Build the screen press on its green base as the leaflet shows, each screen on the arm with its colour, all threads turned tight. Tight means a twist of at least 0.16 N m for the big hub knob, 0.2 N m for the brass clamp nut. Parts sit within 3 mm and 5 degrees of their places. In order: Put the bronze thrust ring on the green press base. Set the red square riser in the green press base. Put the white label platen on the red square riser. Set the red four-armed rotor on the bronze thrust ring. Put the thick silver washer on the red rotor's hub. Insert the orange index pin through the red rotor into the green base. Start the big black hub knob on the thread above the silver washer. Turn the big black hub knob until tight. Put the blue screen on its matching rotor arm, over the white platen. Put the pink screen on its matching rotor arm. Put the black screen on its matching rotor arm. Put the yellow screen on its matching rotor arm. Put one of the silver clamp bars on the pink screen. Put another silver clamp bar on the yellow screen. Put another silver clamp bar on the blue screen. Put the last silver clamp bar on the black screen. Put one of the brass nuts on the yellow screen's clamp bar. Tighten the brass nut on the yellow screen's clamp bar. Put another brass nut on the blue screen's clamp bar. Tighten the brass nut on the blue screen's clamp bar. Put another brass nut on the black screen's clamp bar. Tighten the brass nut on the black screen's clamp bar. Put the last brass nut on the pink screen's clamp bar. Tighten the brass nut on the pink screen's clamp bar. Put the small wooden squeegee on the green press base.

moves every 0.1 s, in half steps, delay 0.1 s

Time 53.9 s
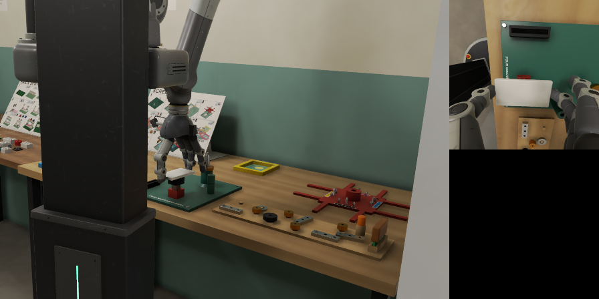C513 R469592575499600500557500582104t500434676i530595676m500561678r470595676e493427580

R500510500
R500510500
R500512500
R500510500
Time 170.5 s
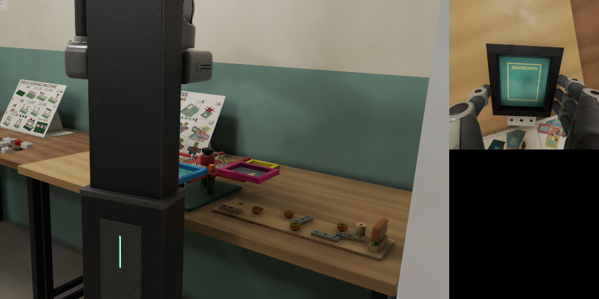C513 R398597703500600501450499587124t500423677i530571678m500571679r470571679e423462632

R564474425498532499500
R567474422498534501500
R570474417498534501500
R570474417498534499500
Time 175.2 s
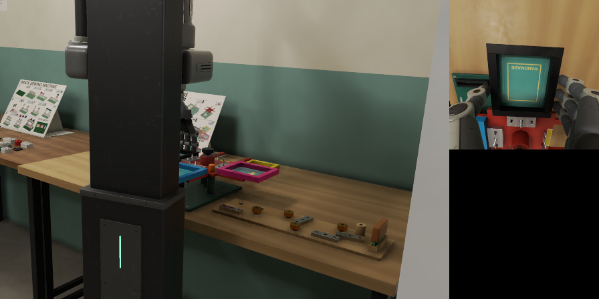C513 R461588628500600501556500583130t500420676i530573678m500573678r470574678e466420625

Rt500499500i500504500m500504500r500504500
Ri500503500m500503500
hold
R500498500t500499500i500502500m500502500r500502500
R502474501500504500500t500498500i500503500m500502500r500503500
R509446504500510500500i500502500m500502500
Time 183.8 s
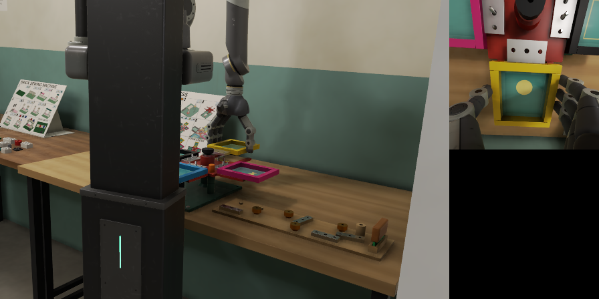C513 R511582637500600500417500556124t500426676i530573679m500573679r470573679e504417611

R500510500
R500510500
R500510500
R500510500
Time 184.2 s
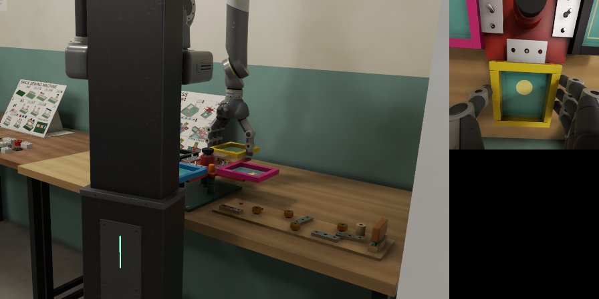C513 R511584637500600500417500556124t500426676i530573679m500573679r470573679e504419613

R500510500
R500508500
R500508500
R498510501
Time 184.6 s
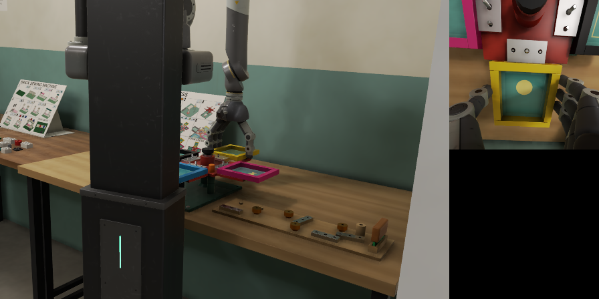C513 R511587637500600500417500556124t500426676i530573679m500573679r470573679e504421614

R498510501500498500500
R500506500
hold
hold
R500502500t500512501i500493501m500494501r500494501
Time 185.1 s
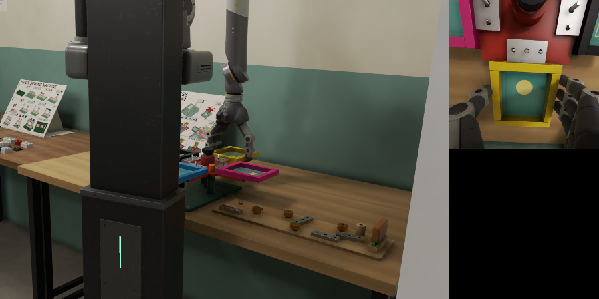C513 R511588637500600500417500555125t500425676i530574678m500574678r470573679e504423616

Rt500502500i500499500m500499500r500499500
Rt500499500i500501500m500501500r500501500
Rt500498500i500503500m500503500r500503500
Rt500497500i500504500m500504500r500504500
hold
Rt500497500i500501500m500501500r500501500
hold
Rt500498500i500501500m500501500r500501500
hold
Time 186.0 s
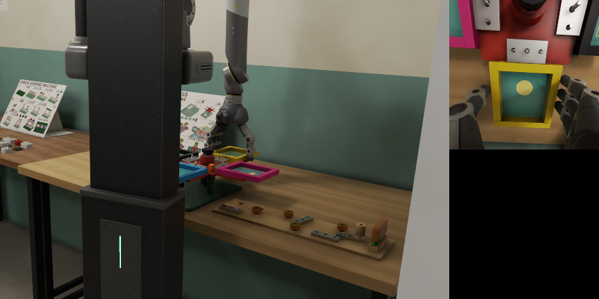C513 R511589637500600500417500555135t500420676i530578678m500578678r470578678e504423616

R500492500
R500472500
R499450498
R499438498
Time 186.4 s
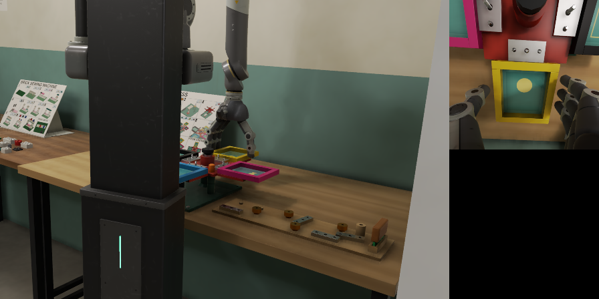C513 R511584637500600500417500555137t500419676i530579678m500579678r470579678e504421614

R500438500e486450465
R500450500
R501466502
hold
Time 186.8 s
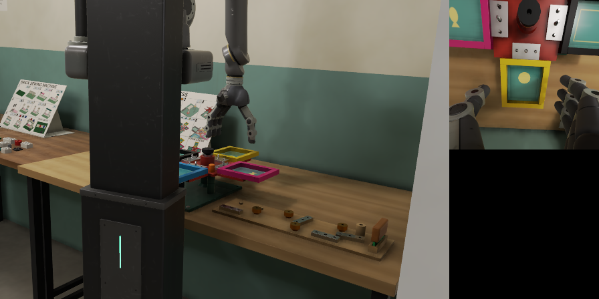C513 R511572637500600500417500555137t500419676i530579678m500579678r470579678e501410607

R500498500
hold
hold
B498500498
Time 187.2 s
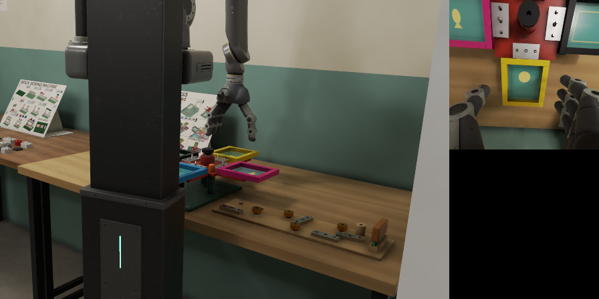C513 R511571637500600500417500555137t500419676i530579678m500579678r470579678e501409605

B490500492
B476500481
B463501470
R500496492 B453502461
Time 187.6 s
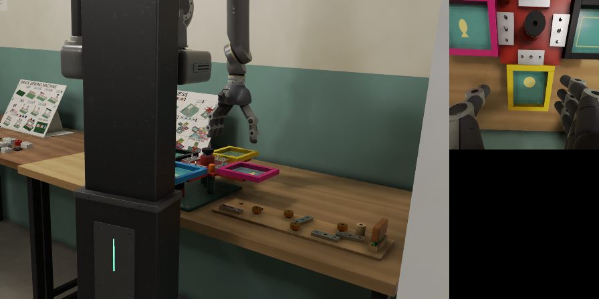C513 R513571629500600499419500558137t500419676i530579678m500579678r470579678e501409600

B445502456
B441502454
B441503453
B445503454
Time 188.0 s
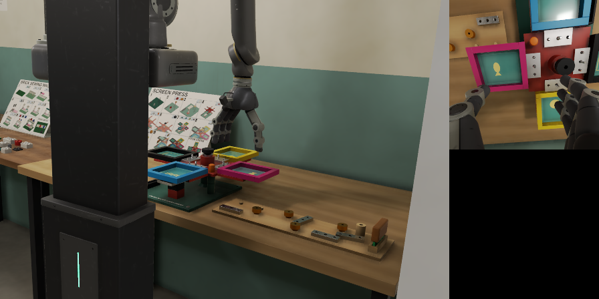C513 R516571597500600500428500569137t500419676i530579678m500579678r470579678e501409572

B451502462
B460501471
B473501479
B487500489
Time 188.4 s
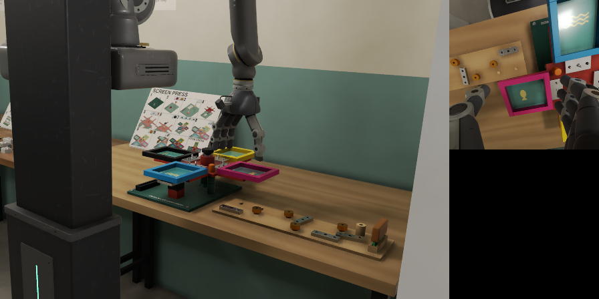C513 R515571572500600500436500577137t500419676i530579678m500579678r470579678e497409546

hold
R502502506
hold
hold
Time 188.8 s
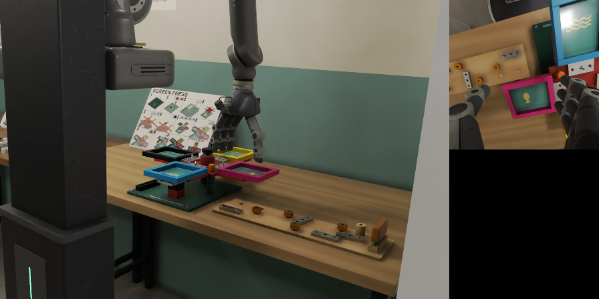C513 R516571570500600500436500577137t500419676i530579678m500579678r470579678e497409542

hold
hold
hold
hold
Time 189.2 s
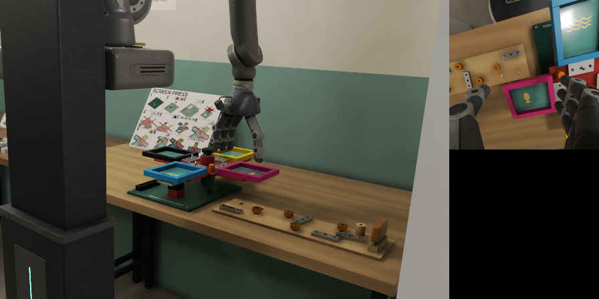C513 R516571570500600500436500577137t500419676i530579678m500579678r470579678e496409542

Ri500501500r500501500
Rt500498501i500510498m500502500r500510498
Rt500493501i500526492m500506500r500521494
Rt500493501i500531488m500509500r500534486
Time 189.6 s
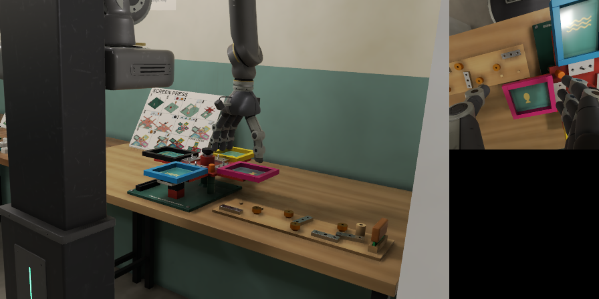C513 R516571570500600500437500577140t500417676i530586677m500580678r470585677e497409542

Rt500493500i500528486m500509500r500532483
Rt500494499i500518488m500505500r500523485
Ri500512491r500512491
Rt500498500i500508494
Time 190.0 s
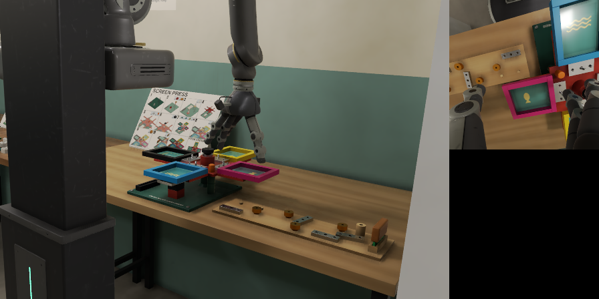C513 R516571570500600500437500577152t500408676i530619662m500591678r470621660e497409542

hold
R505496496500506500500t500507500m500494500
R520486484500520500500t500513500m500488500
R539486470500536500500m500489500
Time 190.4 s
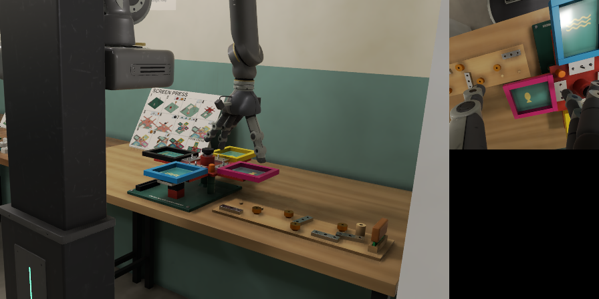C513 R516570569500600500440500580152t500411677i530624658m500586679r470625657e497409542

R556508455500552500500t500509499m500489499
R567532445498564501500t500507500m500489500
R574544445498566499500t500507500m500489500
R573544443498566499500t500507500m500488500
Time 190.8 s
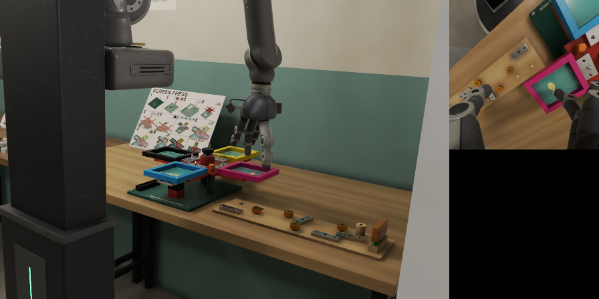C513 R530574559500600499478501597124t500423676i530623658m500571678r470625657e502411538

R571544444498566501500t500507500m500489500
R571544444500566500500t500507500m500488500
R571544444499564498500t500508499m500488500
R570546446498564499500t500509499m500488500
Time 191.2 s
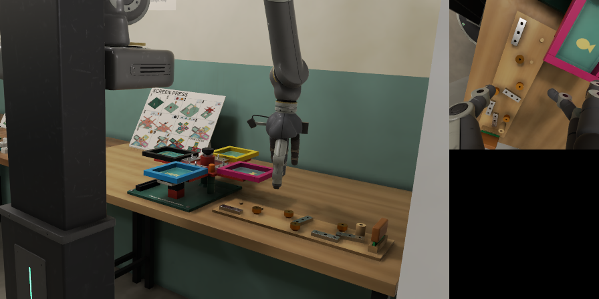C513 R546584547499600498529502596102t500431676i530623658m500557678r470625657e513421535

R566550448498564501500t500509500m500488500
R556552457500556500500t500509500m500488500
R535548471499540498500t500510500m500495500
R515540487499524498500t500510500m500495500
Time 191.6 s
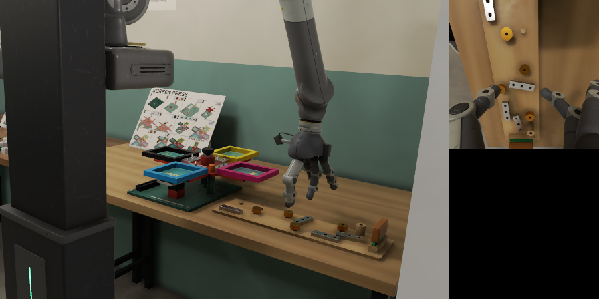C513 R559595537497600498568504573078t500441676i530623658m500542678r470625657e523433531

R502520499t500510500
R500504500t500511500m500498500
Rt500501500m500497500
Rt500505499i500499500m500489498r500497503
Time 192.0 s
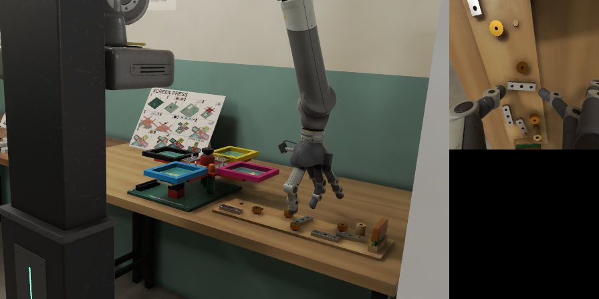C513 R560599536497600498573504568063t500453676i530623658m500539678r470625657e525438531

R501500502500500500500t500505500i500502498m500500499r500501500
Rt500505500m500503500
Rt500504500r500501499
hold
